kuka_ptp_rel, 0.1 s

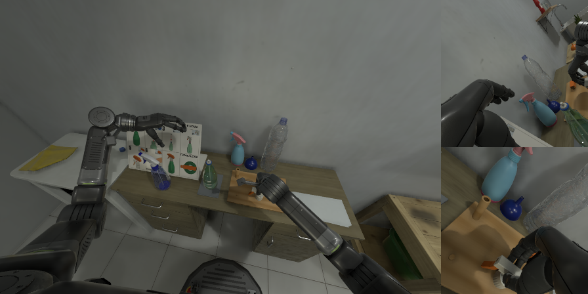R joints 24 25 -46 110 5 -85 55, 443 -119 76, 0 0 -100, 99 -10 0, 14, tips 16 31 125, 21 60 125, 4 59 126, -13 58 122, -28 59 109. L joints 34 34 4 90 92 -86 -51, 502 256 305, 24 -47 -85, -34 78 -53, 96, tips 15 12 123, 21 -104 125, 4 -106 126, -12 -107 122, -28 -104 102. Torso joints 343. Base. Head 7 44. Camera 79 11 688, 71 9 -70, 12 -99 0

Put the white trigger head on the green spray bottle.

R: GRIP(0.0)
R: SET_thumb({thumb_x 0.9, thumb_y 4.4, thumb_z -0.8})
R: SET_index({index_x 0.0, index_y -2.8, index_z -0.8})
R: SET_middle({middle_x -0.1, middle_y -2.3, middle_z -0.6})
